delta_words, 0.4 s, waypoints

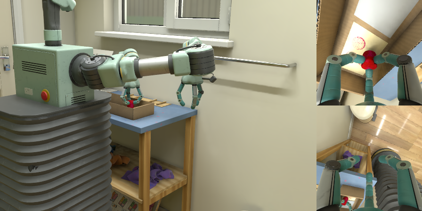R 149 359 1381, 0 100 -1, -77 -1 -64, 52, tips 0 -35 147, 30 17 147, -29 17 147. L -133 440 1670, 0 100 0, -33 0 94, 23, tips 0 20 133, 17 -10 133, -17 -10 133. Base. Camera 483, 1 26 97, 100 -2 0

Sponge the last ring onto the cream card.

R right 0 open 1t500500500i500500500m500500500 L left 9 down 29 away 7 tipaway 0 close 3t500499500i497502498m502501499 B500500500
